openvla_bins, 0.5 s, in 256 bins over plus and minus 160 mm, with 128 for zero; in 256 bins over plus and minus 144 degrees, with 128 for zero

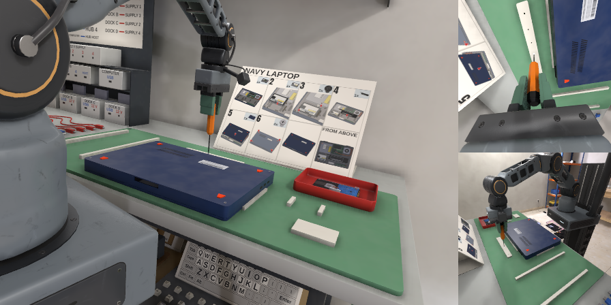R -51 -115 826, -12 95 27, -49 18 -85, 18. Base. Camera 257, 12 -96 -27

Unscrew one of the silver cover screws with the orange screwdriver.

128 129 128 128 128 128 23 128 128 128
